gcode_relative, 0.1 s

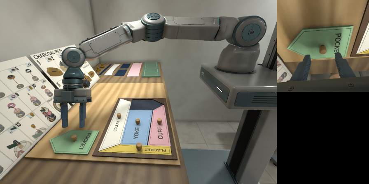R 709 306 72, -2 43 -90, -100 -3 0, 50. Base. Camera 444 680 369, 9 -90 -42, -100 -9 -3

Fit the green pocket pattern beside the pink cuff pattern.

G91 G1 X0.3 Y2.4 Z-5.1
